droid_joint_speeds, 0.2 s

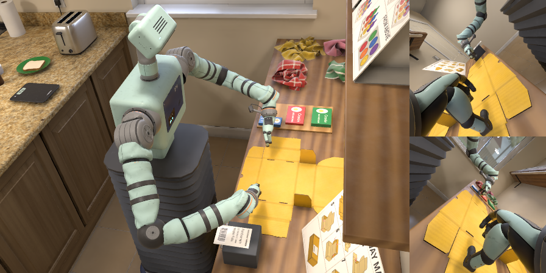R joints 22 51 -33 107 109 -62 -37, 396 -154 46, 6 26 -96, 17 95 26, 28, tips 13 11 91, 13 68 91, 6 37 63. L joints 20 48 -28 106 108 -68 -35, 396 159 47, 6 -25 -97, -17 95 -26, 29, tips 13 -11 91, 13 -67 91, 6 -36 63. Torso joints 314. Base. Camera 590 -1094 1162, -27 72 -64, 96 26 -11

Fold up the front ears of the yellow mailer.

[-0.51, 0.19, 0.11, 0.35, -0.09, 0.19, -0.19, 0.65, 0.000, 0.000, 0.000, 0.000, 0.000, 0.000, 0.000, 0.000, 0.000, -0.52, 0.18, 0.11, 0.35, -0.07, 0.17, -0.20, 0.65, 0.000, 0.000, 0.000, 0.000, 0.000, 0.000, 0.000, 0.000, 0.000, 0.000, 0.000, 0.000, 0.00]
